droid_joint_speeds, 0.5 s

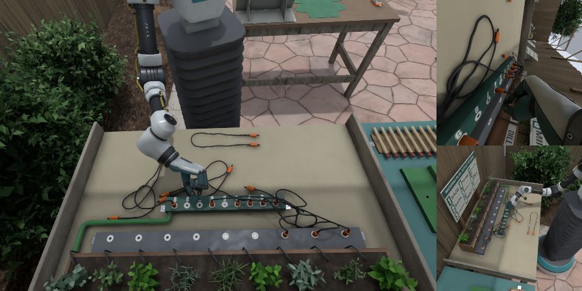R joints 18 13 87 51 -54 -110, 613 -235 84, 81 -12 -57, 15 99 0, 0, tips 14 39 125, 18 50 125, 6 43 73, -10 41 64, -21 40 58. Torso joints 455. Base. Camera 893 -241 758, -54 16 -83, 35 94 -4

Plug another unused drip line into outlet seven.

[0.01, 0.27, 0.34, 0.15, -0.65, 0.80, 0.79, 0.000, -0.033, 0.002, -0.003, 0.034, 0.002, 0.000, 0.000, 0.003, 0.000, 0.000, 0.003, -0.001, 0.000, 0.002, 0.000, 0.000, 0.000, 0.000]
